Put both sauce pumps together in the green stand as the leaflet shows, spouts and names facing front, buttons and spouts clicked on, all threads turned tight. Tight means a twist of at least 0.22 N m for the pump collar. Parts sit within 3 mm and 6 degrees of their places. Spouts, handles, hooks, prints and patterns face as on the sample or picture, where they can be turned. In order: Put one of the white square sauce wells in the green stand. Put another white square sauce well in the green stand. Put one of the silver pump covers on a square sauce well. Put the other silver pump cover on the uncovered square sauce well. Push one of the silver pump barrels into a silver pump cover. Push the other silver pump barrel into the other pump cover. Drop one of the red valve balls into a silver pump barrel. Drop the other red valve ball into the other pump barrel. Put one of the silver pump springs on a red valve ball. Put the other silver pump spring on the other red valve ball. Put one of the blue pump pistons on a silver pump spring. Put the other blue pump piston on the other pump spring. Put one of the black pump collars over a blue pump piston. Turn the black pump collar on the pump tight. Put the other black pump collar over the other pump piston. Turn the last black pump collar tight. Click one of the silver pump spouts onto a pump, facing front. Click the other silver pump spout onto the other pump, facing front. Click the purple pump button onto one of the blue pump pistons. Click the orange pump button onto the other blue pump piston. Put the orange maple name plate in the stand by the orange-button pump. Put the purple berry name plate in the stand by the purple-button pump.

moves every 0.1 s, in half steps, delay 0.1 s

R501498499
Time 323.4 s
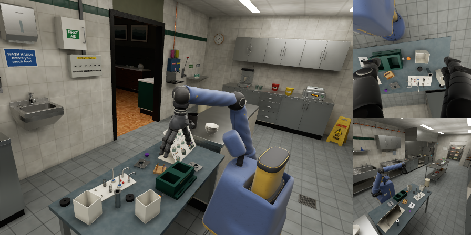C520 R509619467500600500432500427152t500408677i515590678m485590678e599572545

R503496500
R503490500e500492500
R503480500e501482499
R503472497e501472499
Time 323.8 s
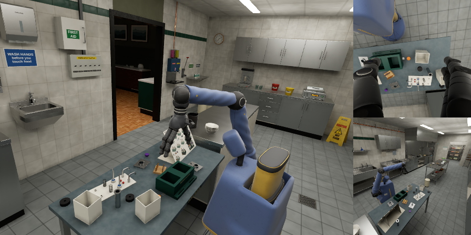C520 R509617467500600500432500427152t500408677i515590678m485590678e599571545

R503466497e499464499
R501458499e499458499
R501448499e497456503
R503442500e492460509
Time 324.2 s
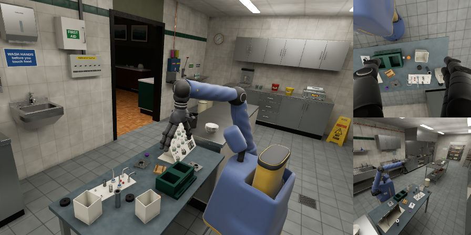C520 R509610467501600500432500427152t500408677i515590678m485590678e599564545

R503448500e495460506
R503456500e499460501
R503458497e499458499
R503456497e499456499
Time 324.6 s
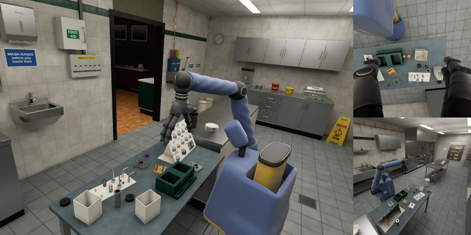C520 R509599467501600500432500427152t500408677i515590678m485590678e598555546

R501454499e500456500
R503454500e499458501
R503456500e499458501
R503454500e500458500
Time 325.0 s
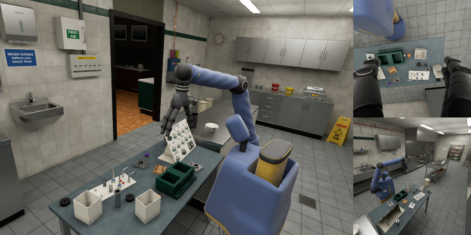C520 R509590467501600500432500427152t500408677i515590678m485590678e598546546

R503456497e500458500
R503458497e500458500
R501460499e501458499
R503456500e499458501
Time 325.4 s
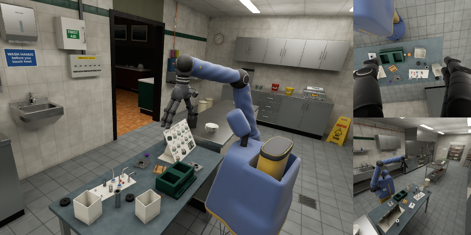C520 R509581467501600500432500427152t500408677i515590678m485590678e598537546

R504456498e499458501
R503456500e499458501
R501458499e500458500
R503456497e500458500
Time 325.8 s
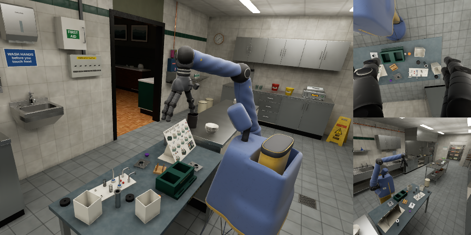C520 R509572467501600500432500427152t500408677i515590678m485590678e598528546

R504456498e499458501
R504456498e499458501
R503454500e499458501
R501458499e500458500
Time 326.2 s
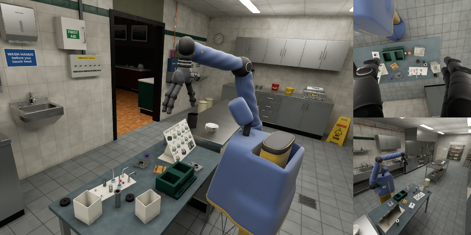C520 R509563467501600500432500427152t500408677i515590678m485590678e598520546

R501456499e497458500
R503456497e499456499
R504454498e500456500
R504458498e501456499
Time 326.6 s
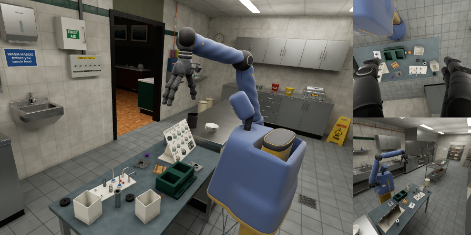C520 R509554467501600500432500427152t500408677i515590678m485590678e598510546

R503462500e504456496
R501472499e505460494
R503480497e503474497
Re500490500
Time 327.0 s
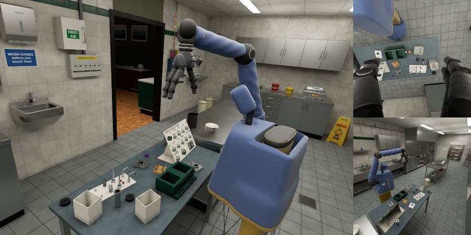C520 R509548467501600500432500427152t500408677i515590678m485590678e599501545

R503496500
hold
R503496500
hold
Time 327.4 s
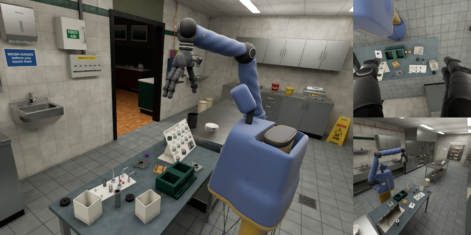C520 R509547467501600500432500427152t500408677i515590678m485590678e599500545

hold
R503494497
R503488500e497490500
R503480500e500480500
R503470497e501470499
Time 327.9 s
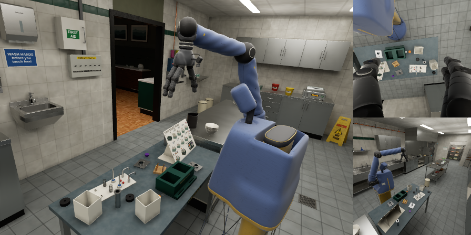C520 R509546467500600500432500427152t500408677i515590678m485590678e599500545

R503464497e499466499
R504456498e496460502
R503448500e495458506
R503444500e493460507
